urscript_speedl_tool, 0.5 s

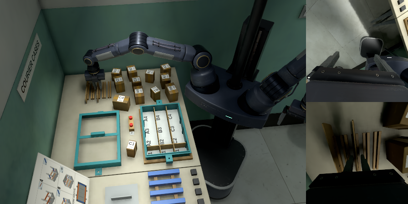R -343 1096 1126, 1 100 0, 99 -1 11, 22. L 564 824 610, 0 100 0, -84 0 55, 110. Base. Camera 1135, 0 74 67, 100 0 0

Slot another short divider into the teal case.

speedl(in_tool([-0.001, 0.001, 0.016, 0.00, 0.00, 0.00]), a=5) # right
rq_move(255) # right
speedl(in_tool([0.000, 0.001, 0.000, 0.00, 0.00, 0.00]), a=5) # left
rq_move(0) # left
set_base([0.000, 0.000, 0.000])
